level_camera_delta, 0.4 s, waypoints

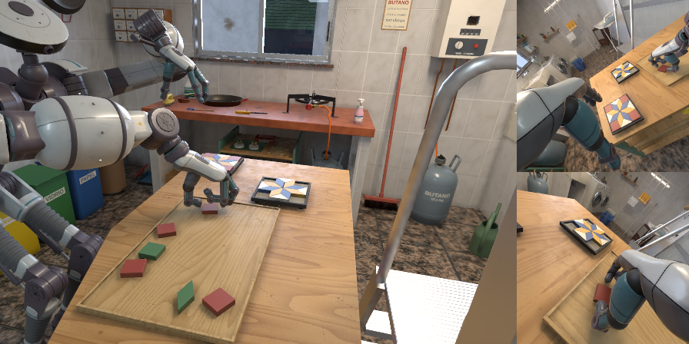R -112 428 769, 3 100 0, 100 -3 1, 28, tips 24 24 133, 25 92 136, 9 55 92. L -256 201 1145, 0 100 0, -97 0 22, 119, tips 22 14 152, 30 -130 154, 6 -130 154. Camera 445, 1 38 92, 100 -4 0

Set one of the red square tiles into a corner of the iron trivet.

R500503500500500500494t500505499i500495498m500500497 L500500500
